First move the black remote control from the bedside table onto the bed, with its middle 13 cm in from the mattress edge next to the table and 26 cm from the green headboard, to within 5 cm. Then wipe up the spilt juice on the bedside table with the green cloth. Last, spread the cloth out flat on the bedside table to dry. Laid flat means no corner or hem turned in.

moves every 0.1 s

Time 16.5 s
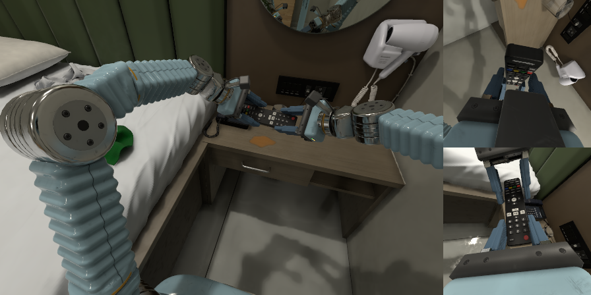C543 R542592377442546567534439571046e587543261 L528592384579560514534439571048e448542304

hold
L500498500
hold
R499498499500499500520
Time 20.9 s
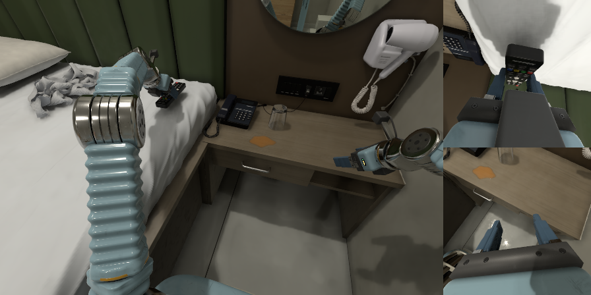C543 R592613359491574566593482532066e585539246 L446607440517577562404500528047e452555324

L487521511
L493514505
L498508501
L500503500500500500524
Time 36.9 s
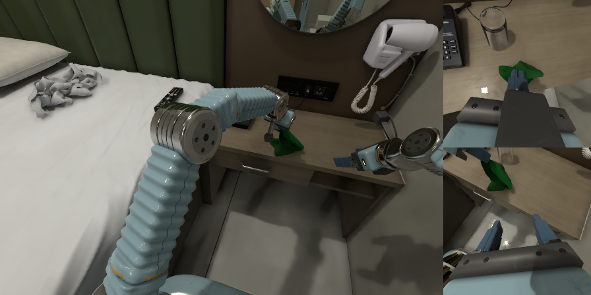C543 R595611358491574566593483532066e588537245 L560622409540577549578500438002e486557321

L500445499502514498500
L500450499502512498500
L500455499502509498500
L500464499501505498500
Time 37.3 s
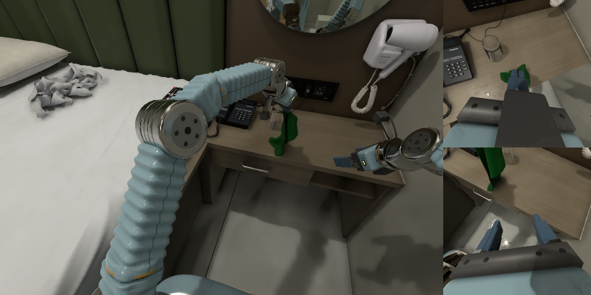C543 R595611358491574566593483532066e588537245 L560599409550575544566500425002e480556322

L499472499501503499500
L500476499
L500478499
L500479500
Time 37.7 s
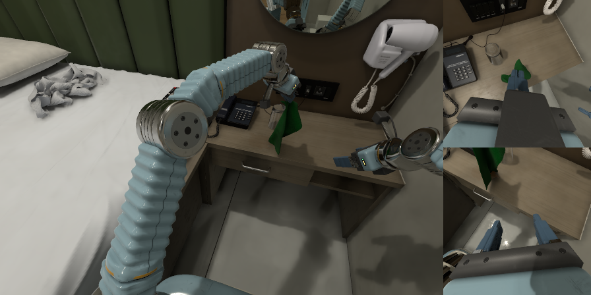C543 R595611358491574566593483532066e588537245 L560590409551574544565500424002e480556321

L500481500
L499485499
L499490499
hold
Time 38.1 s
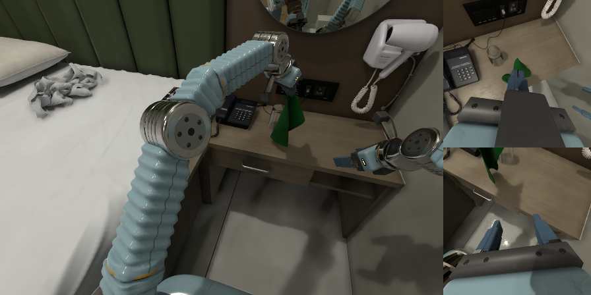C543 R595611358491574566593483532066e588537245 L560585409551574544565500424002e481556321

L500497500
hold
hold
hold
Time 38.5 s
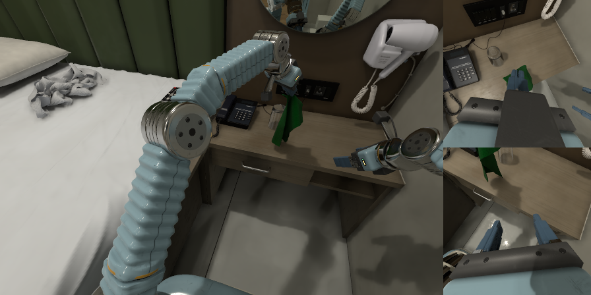C543 R595611358491574566593483532066e588537245 L560585409551574544565500424002e482556321

hold
hold
hold
hold
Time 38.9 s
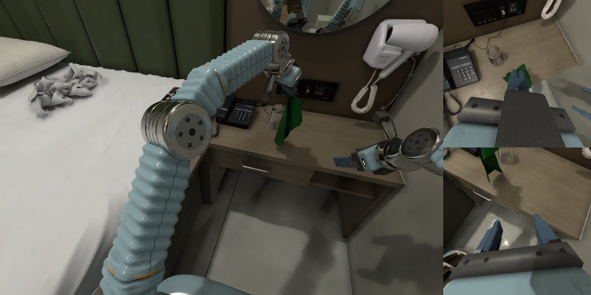C543 R595611358491574566593483532066e588537245 L560585409551574544565500424002e482556321

hold
hold
hold
hold
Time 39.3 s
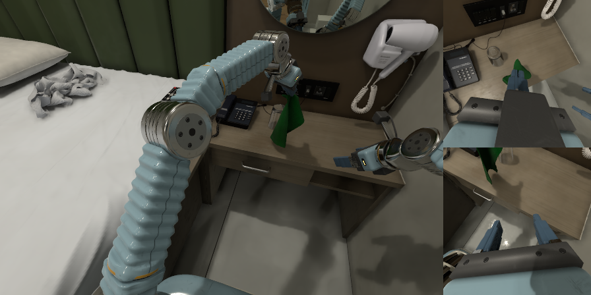C543 R595611358491574566593483532066e588537245 L560585409551574544565500424002e482556321

hold
hold
hold
hold
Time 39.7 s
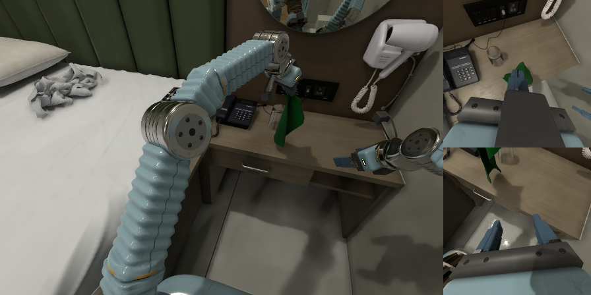C543 R595611358491574566593483532066e588537245 L560585409551574544565500424002e482556321

hold
hold
hold
hold
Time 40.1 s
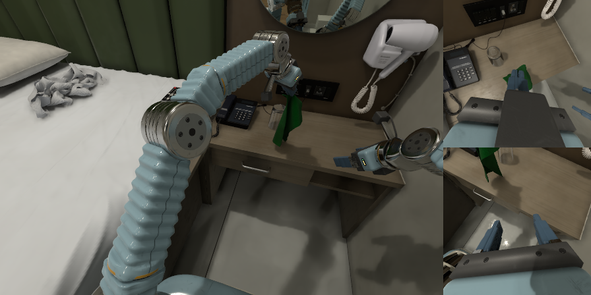C543 R595611358491574566593483532066e588537245 L560585409551574544565500424002e482556321

hold
hold
hold
hold
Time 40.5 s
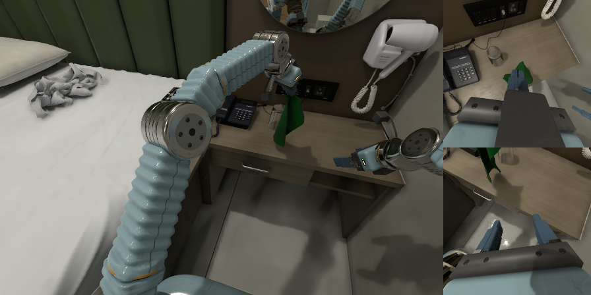C543 R595611358491574566593483532066e588537245 L560585409551574544565500424002e482556321

hold
hold
hold
hold
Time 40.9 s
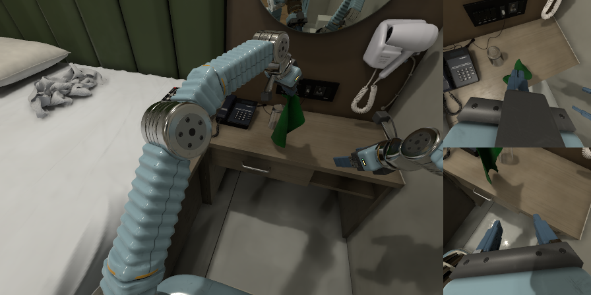C543 R595611358491574566593483532066e588537245 L560585409551574544565500424002e482556321

hold
hold
hold
hold
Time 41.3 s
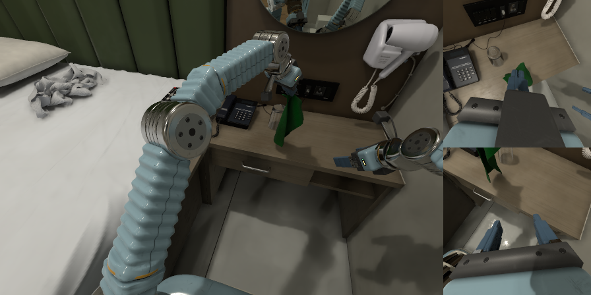C543 R595611358491574566593483532066e588537245 L560585409551574544565500424002e482556321

hold
hold
hold
hold
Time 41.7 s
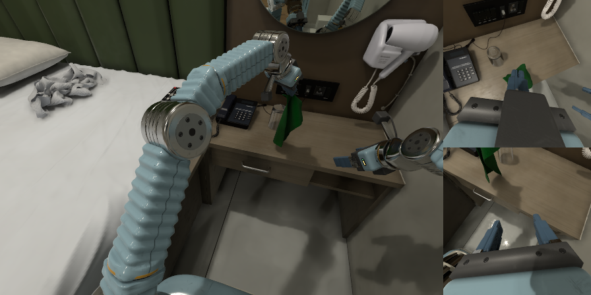C543 R595611358491574566593483532066e588537245 L560585409551574544565500424002e482556321

hold
hold
hold
hold
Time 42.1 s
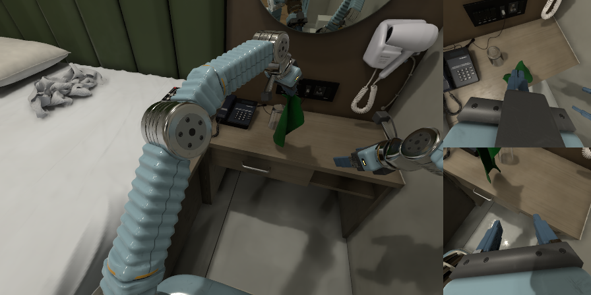C543 R595611358491574566593483532066e588537245 L560585409551574544565500424002e482556321

hold
hold
hold
hold
